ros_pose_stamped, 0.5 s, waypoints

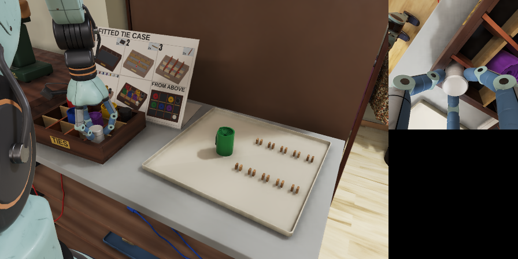R 379 282 77, 0 -1 -100, 98 19 0, 31, tips 0 -21 146, 22 13 146, -21 13 146. Base. Camera -65 -249 488, 75 40 -53, 48 -88 1
pose: {position: {x: 0.3785, y: 0.2816, z: 0.0770}, orientation: {x: 0.636, y: 0.772, z: -0.002, w: 0.004}}
gripper: {position: 0.0313}
thumb: {thumb_x: 0.0000, thumb_y: -0.0209, thumb_z: 0.1464}
index: {index_x: 0.0217, index_y: 0.0130, index_z: 0.1459}
middle: {middle_x: -0.0213, middle_y: 0.0125, middle_z: 0.1464}
base: {forward: 0.0000, left: 0.0000, turn_left: 0.000}

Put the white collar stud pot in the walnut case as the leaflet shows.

pose: {position: {x: 0.3789, y: 0.2817, z: 0.0695}, orientation: {x: 0.636, y: 0.772, z: -0.001, w: 0.004}}
gripper: {position: 0.0165}
thumb: {thumb_x: 0.0000, thumb_y: -0.0169, thumb_z: 0.1449}
index: {index_x: 0.0162, index_y: 0.0105, index_z: 0.1439}
middle: {middle_x: -0.0158, middle_y: 0.0090, middle_z: 0.1439}
base: {forward: -0.0001, left: -0.0001, turn_left: 0.000}
